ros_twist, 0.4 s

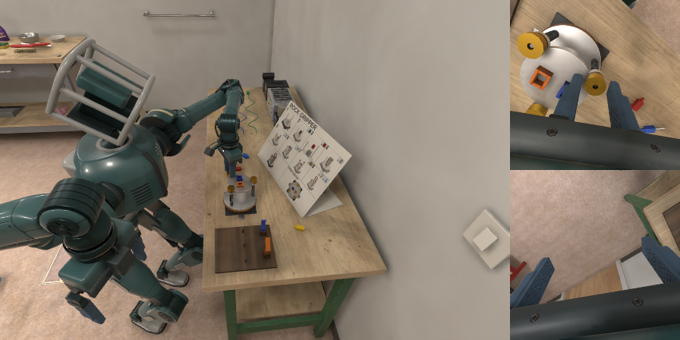R 317 -361 333, 0 0 -100, 0 100 0, 110. L 314 192 139, -1 0 -100, -72 70 1, 32. Base. Camera 606 -522 820, -20 73 -66, 96 29 3

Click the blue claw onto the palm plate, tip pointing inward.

right_twist: {linear: {x: 0.000, y: 0.000, z: 0.000}, angular: {x: 0.00, y: 0.00, z: 0.00}}
right_gripper: {position: 0.110}
left_twist: {linear: {x: 0.001, y: -0.001, z: 0.000}, angular: {x: -0.03, y: -0.01, z: -1.83}}
left_gripper: {position: 0.013}
cmd_vel: {linear: {x: 0.000, y: 0.000}, angular: {z: 0.000}}
